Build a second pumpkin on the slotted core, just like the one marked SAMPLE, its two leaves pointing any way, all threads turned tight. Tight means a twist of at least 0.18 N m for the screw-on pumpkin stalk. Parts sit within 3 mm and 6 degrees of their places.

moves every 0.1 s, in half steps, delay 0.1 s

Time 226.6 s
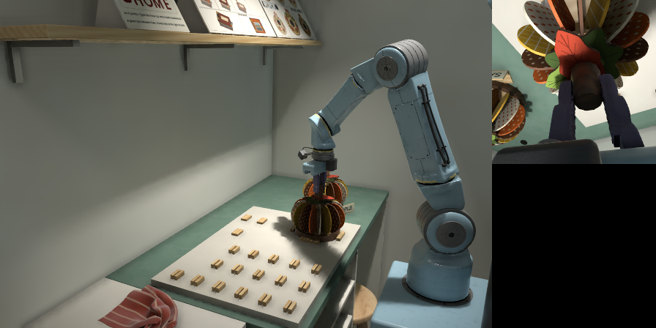C515 R559606566499600500421500439023e591509506

R501500499501530499500
hold
R500500500500502500500
hold
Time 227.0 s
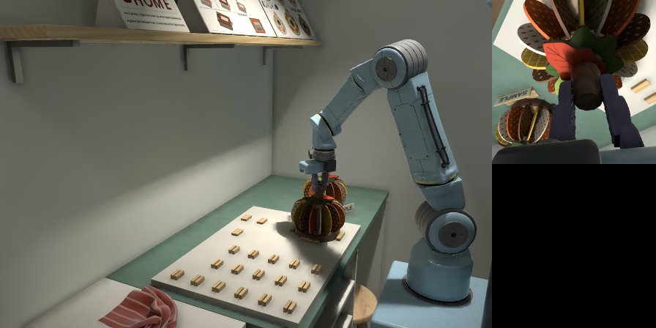C515 R559606565499600500410500456023e590509505

R500500500500500500511
hold
hold
hold
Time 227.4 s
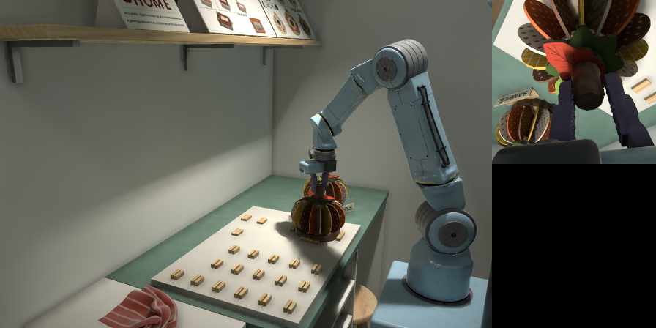C515 R559606565499600500410499456034e590509505

hold
R501500501
R506500503
R504498504500490500500
R501498504500474500500
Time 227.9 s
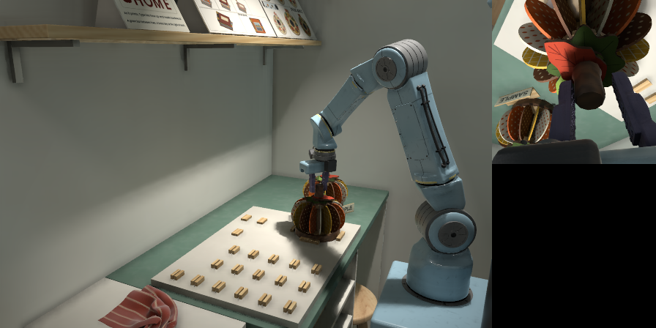C515 R560606566499600500411500455034e591509506

R496500507499446499500
R493502510499416499500
R489502509500400500500
R487500507500394500500
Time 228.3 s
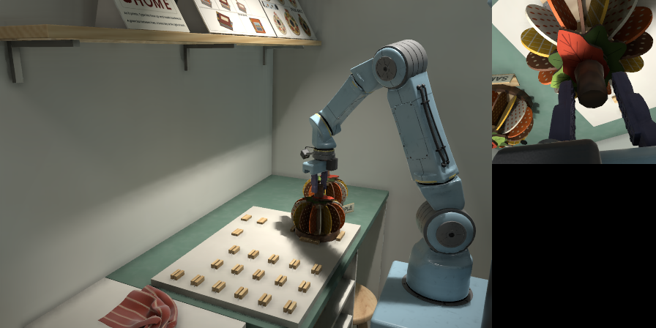C515 R559606567500600500442500418034e592509509

R485500505500396500500
R484500502500396500500
R486500497500394500500
R487500496499396499500
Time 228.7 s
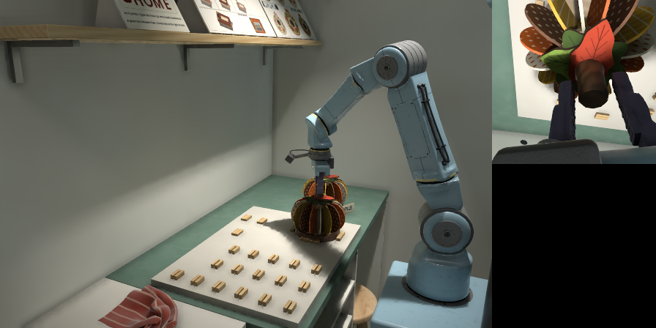C515 R555606568500600500518500402034e593509512

R487500493499396499500
R489500492500396500500
R491500489499396501500
R493500487499396499500
